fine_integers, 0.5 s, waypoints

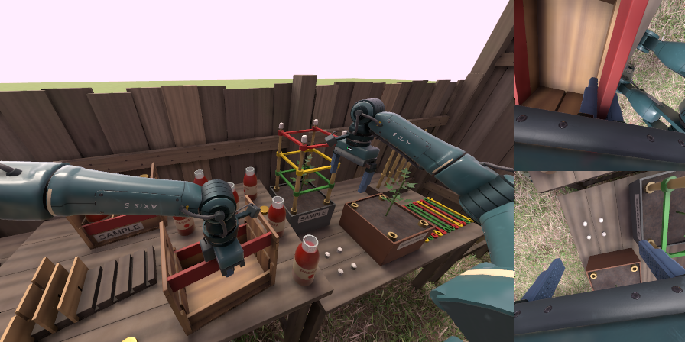R 460 -459 264, -1 0 -100, 100 1 -1, 110. L 363 -43 155, 0 -1 -100, -99 -16 0, 7. Base. Camera 115 -30 563, 82 -29 -50, -33 -94 0
45984,-45908,26383,-22101,-22212,68,11000,36319,-4318,15452,23841,-20373,99,739,0,0,0

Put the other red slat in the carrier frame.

45978,-45873,26364,-22105,-22212,72,11000,36803,-4199,12763,23871,-20364,69,31,8,-7,-1
